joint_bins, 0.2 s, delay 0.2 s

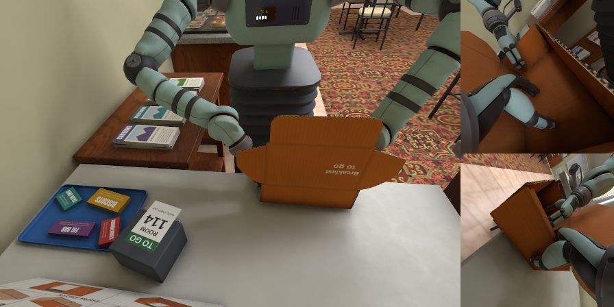R joints 49 40 -73 95 64 -39 -13, 434 -51 809, 29 -1 -96, 10 100 2, 7, tips 11 37 103, 17 56 104, 4 57 104. L joints 84 40 -127 88 18 11 54, 423 109 795, 0 -1 -100, -16 99 -1, 59, tips 13 -2 105, 17 -73 106, 3 -74 105. Torso joints 310. Base. Camera 894 -71 1324, -75 -9 -66, -8 100 -6

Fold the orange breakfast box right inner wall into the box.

127 129 129 131 123 128 131 0 128 129 127 128 128 128 128 128 128 128 128 128 128 128 128 128 200 128 128 128 128 128 128 128 128 128 128 128 128 128
